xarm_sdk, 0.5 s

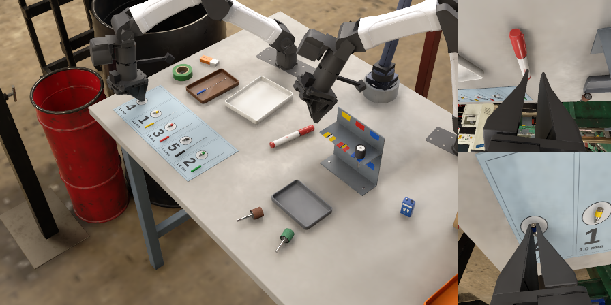R 468 -516 16, 15 0 -99, 18 98 2, 6. L 269 -33 72, 44 -21 -87, 54 84 7, 16. Camera 1280 662 1175, -49 -50 -71, -68 74 -5
right.set_servo_cartesian([468.5, -516.3, 15.6, 178.6, 8.2, 169.7])
right.set_gripper_position(67)
left.set_servo_cartesian([269.4, -32.6, 71.8, 175.4, 29.1, 145.2])
left.set_gripper_position(181)

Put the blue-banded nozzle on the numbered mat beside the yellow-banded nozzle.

right.set_servo_cartesian([468.3, -516.5, 15.8, 178.6, 8.2, 170.0])
right.set_gripper_position(248)
left.set_servo_cartesian([269.4, -32.7, 71.7, 175.4, 29.1, 145.3])
